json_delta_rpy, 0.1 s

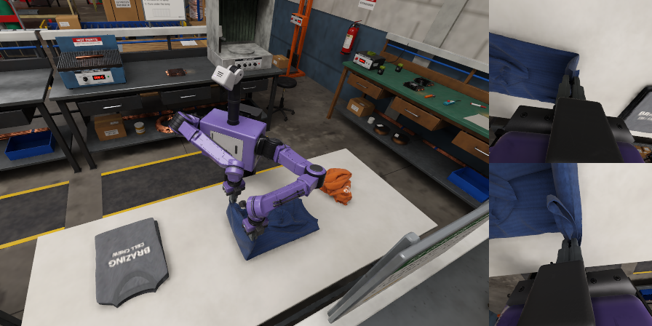R 372 164 1008, 0 0 -100, 78 -63 0, 5. L 518 328 1013, 0 0 -100, 77 -63 -1, 8. Base. Camera 1039 445 1909, -70 -25 -67, -40 91 7

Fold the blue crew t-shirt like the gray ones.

{"right": {"position": {"x": 2.3, "y": -5.5, "z": -0.2}, "rotation": {"roll": 0.0, "pitch": 0.0, "yaw": -0.7}, "grip": 0.00}, "left": {"position": {"x": 4.3, "y": -7.6, "z": 0.0}, "rotation": {"roll": 0.0, "pitch": 0.0, "yaw": -0.8}, "grip": 0.07}, "base": {"forward": 0.0, "left": 0.0, "turn_left": 0.9}}
